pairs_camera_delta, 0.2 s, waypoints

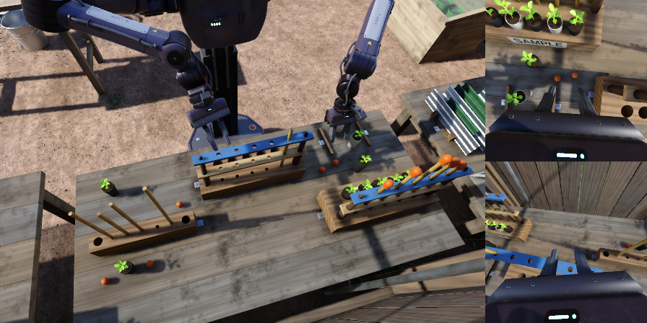R -64 -53 809, 35 87 34, -86 44 -24, 31. L 358 -91 1030, 8 74 67, -96 23 -14, 41. Base. Camera 1780, 1 -47 -88

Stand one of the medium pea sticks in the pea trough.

R: position x=-57 y=+23 z=-18 rotation rx=-0.2 ry=+1.5 rz=+3.2 | L: position x=-1 y=+0 z=+0 | base forward=+0 left=+0 turn_left=+0.0
